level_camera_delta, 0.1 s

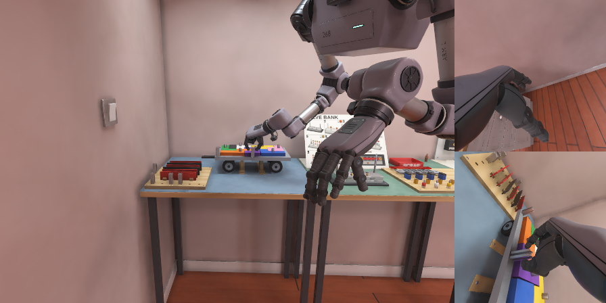R 121 299 1253, -2 85 52, -96 -16 24, 12, tips 15 27 124, 22 65 126, 5 43 74, -11 40 65, -27 38 59. L 206 193 467, 5 100 -8, 95 -2 32, 96, tips 15 12 123, 26 -105 124, 5 -106 125, -16 -106 122, -40 -102 103. Base. Camera 415, 0 24 97, 100 0 0

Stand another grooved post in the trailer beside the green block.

R500484500500500500501t500499500i500500500m500501499r500500501l500500499 L500500500 B500500500
